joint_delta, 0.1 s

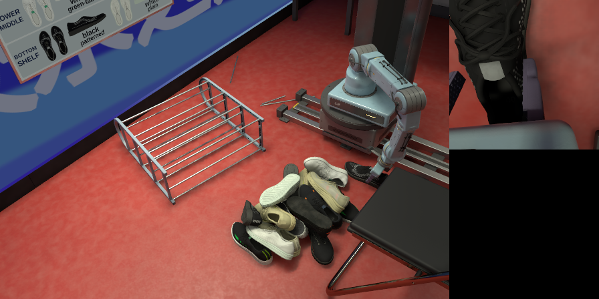R joints -53 80 3 115 -81 16 38, 252 230 49, -4 -35 -93, -100 -1 4, 72. Torso joints 10. Base. Camera 1730 758 1593, -50 -55 -67, -66 74 -10

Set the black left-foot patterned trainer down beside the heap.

R497500499501499499504500 B500500500
